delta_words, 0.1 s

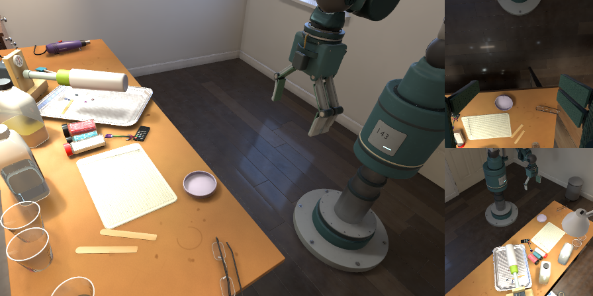R 240 403 628, -2 100 -3, 48 -1 -88, 164. Camera 670, 6 65 76, 100 -9 0

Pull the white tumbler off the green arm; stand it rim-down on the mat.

R left 47 up 1 away 28 tipaway 1 cw 2 tipleft 2 open 1
